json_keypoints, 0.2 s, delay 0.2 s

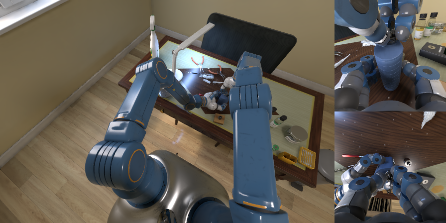R 624 -8 111, 0 0 -100, 14 -99 0, 5, tips 0 -18 116, 16 10 120, -16 9 119. L 611 9 42, 66 -71 -24, -73 -68 0, 33, tips 0 28 115, 15 -27 117, -15 -27 117. Camera 37 34 754, 42 26 -87, 52 -85 0
{"right": {"points": [624.0, -7.0, 230.6, 621.7, 5.0, 110.6, 625.4, -20.1, 110.7], "thumb": [0.0, -18.3, 115.6], "index": [16.1, 10.0, 120.2], "middle": [-15.8, 9.4, 119.3]}, "left": {"points": [530.8, 94.2, 70.5, 591.3, -8.8, 42.0, 629.8, 27.2, 42.0], "thumb": [0.0, 28.3, 115.2], "index": [15.1, -26.7, 117.3], "middle": [-15.2, -27.2, 117.3]}}

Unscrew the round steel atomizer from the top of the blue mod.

{"right": {"points": [624.6, -7.4, 230.9, 614.9, -1.4, 111.0, 633.1, -13.5, 110.9], "thumb": [0.0, -16.8, 114.9], "index": [15.1, 7.1, 118.9], "middle": [-14.8, 7.6, 119.1]}, "left": {"points": [530.6, 94.0, 69.2, 596.4, -4.0, 40.6, 624.2, 22.1, 40.5], "thumb": [0.0, 10.7, 106.3], "index": [13.9, -11.5, 111.0], "middle": [-15.2, -10.6, 110.2]}}
